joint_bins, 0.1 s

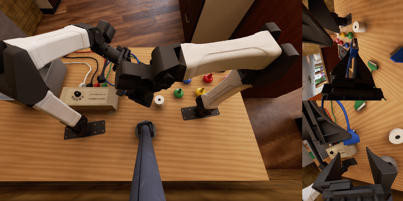R joints 87 -9 104 59 111 -72, 176 5 1000, 38 38 -84, -33 -80 -50, 75. L joints 33 5 108 53 35 15, 226 21 960, -32 -77 -56, 26 50 -83, 15. Camera -102 -9 1421, 39 -6 -92, -16 -99 0

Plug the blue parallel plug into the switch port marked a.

123 132 128 128 116 120 255 124 130 118 136 142 126 17
